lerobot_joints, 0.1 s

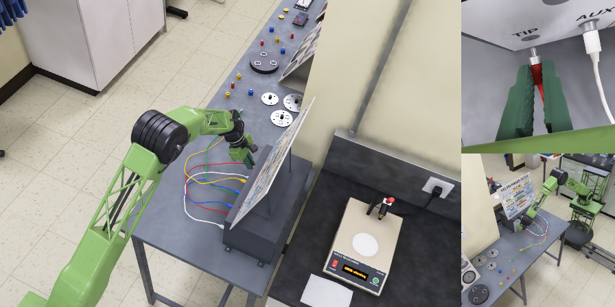R joints 9 48 85 -40 50 109, 961 -263 46, -1 -50 -87, -100 2 0, 11. Torso joints 575. Base. Camera -78 -550 1509, 58 21 -79, 41 -91 5
{"j1.pos": 9.0, "j2.pos": 48.0, "j3.pos": 84.6, "j4.pos": -40.2, "j5.pos": 50.2, "j6.pos": 109.2, "grip.pos": 11, "t1.pos": 575.2, "forward.pos": 0.0, "left.pos": 0.0, "turn_left.pos": 0.0}

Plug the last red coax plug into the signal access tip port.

{"j1.pos": 8.9, "j2.pos": 48.0, "j3.pos": 84.7, "j4.pos": -40.2, "j5.pos": 50.2, "j6.pos": 109.1, "grip.pos": 0, "t1.pos": 575.2, "forward.pos": 0.0, "left.pos": 0.0, "turn_left.pos": 0.0}
